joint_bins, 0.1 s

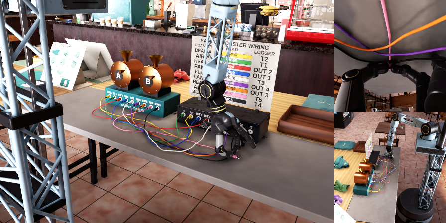R joints 39 86 10 94 59 -32 -90, 548 -392 12, 3 -41 -91, 99 -13 10, 4, tips 0 -16 158, 30 109 168, 0 11 158, -30 98 175. Torso joints 823. Base. Camera -430 -820 586, 73 58 -36, 62 -78 3

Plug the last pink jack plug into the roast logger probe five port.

128 128 128 129 128 128 128 9 128 123 130 128 134 124 128 135 130 128 133 125 128 128 128 128
